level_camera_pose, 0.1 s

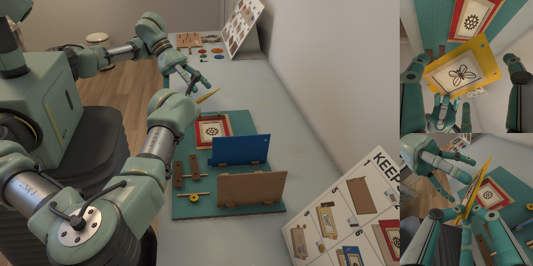R -53 434 666, 5 53 85, 53 71 -47, 1, tips 0 -11 146, 5 5 146, -6 5 145. L -39 444 767, 51 70 -50, 65 6 76, 142, tips 0 82 147, 71 -41 146, -71 -41 147. Base. Camera 626, -1 62 79, 100 2 0
R487609416505553585553571453001t500500500i500500500m500500500 L490611442551570450565506576142t500500500i500500500m500500500 B500500500

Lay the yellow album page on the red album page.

R487609416505553585553571453018t501524485i481480482m517483485 L493615439551570450565506576142
